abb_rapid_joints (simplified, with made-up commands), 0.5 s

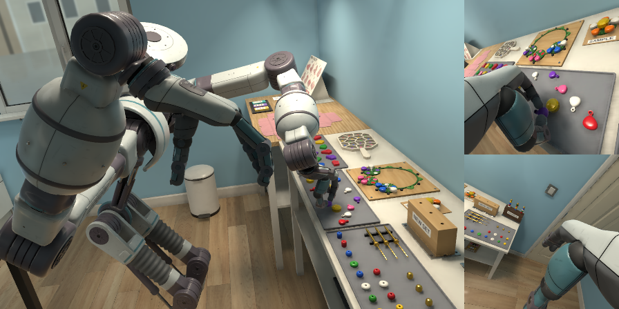R joints 17 82 65 97 87 -105 0, 475 -704 1299, 0 0 -100, 100 0 0, 119, tips 21 -14 152, 30 130 154, 6 130 155. L joints 131 3 -115 96 81 -97 151, 677 -107 884, 0 1 -100, -50 -86 0, 6, tips 24 -38 134, 27 -73 136, 9 -56 80. Torso joints 408. Camera 611 -1231 1546, -19 91 -37, 98 15 -13
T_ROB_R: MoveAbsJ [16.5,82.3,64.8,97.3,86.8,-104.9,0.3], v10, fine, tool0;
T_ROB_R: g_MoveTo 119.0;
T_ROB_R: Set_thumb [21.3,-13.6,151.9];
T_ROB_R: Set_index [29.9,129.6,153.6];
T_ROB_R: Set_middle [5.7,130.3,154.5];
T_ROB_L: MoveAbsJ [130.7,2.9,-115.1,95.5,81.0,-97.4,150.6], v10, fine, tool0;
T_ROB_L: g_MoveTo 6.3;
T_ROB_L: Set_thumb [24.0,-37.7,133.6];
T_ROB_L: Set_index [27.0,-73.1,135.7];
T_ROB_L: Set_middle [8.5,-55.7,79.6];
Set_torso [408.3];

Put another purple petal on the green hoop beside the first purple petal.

T_ROB_R: MoveAbsJ [16.5,82.1,64.7,97.4,86.7,-104.8,0.3], v10, fine, tool0;
T_ROB_R: Set_thumb [21.2,-13.5,151.9];
T_ROB_R: Set_index [30.0,129.5,153.6];
T_ROB_R: Set_middle [5.7,130.2,154.5];
T_ROB_L: MoveAbsJ [135.3,18.1,-120.4,102.9,66.1,-80.5,123.6], v300, fine, tool0;
T_ROB_L: g_MoveTo 0.0;
T_ROB_L: Set_thumb [25.1,-44.3,130.8];
T_ROB_L: Set_index [28.1,-66.4,132.6];
T_ROB_L: Set_middle [9.0,-55.5,79.7];
Set_torso [409.6];
